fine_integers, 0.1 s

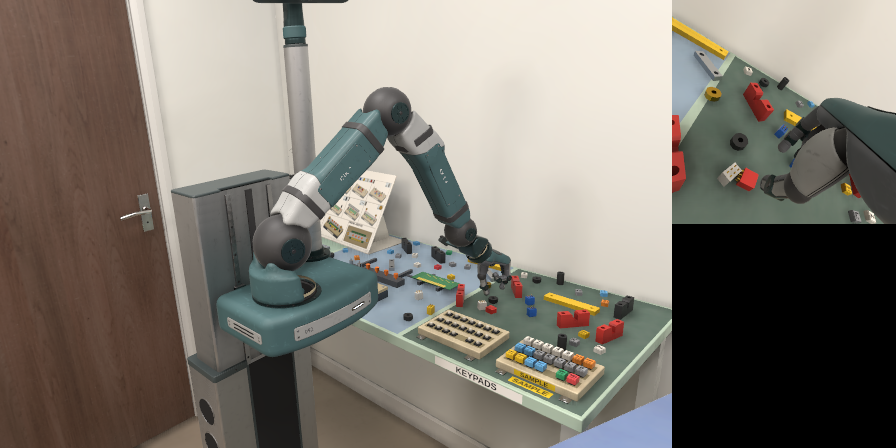R 201 572 934, -4 13 -99, 37 92 10, 21, tips 15 22 124, 15 71 125, 7 43 74. Base. Camera 822 -563 1518, -70 65 -30, 69 72 -6
20084,57225,93432,-5687,-30158,-1837,2058,1460,2175,12407,1530,7146,12518,660,4321,7419,0,0,0

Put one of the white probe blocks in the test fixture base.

19311,57287,93476,-3865,-31337,-1819,2018,1466,2177,12408,1527,7146,12515,656,4328,7373,11,0,-2
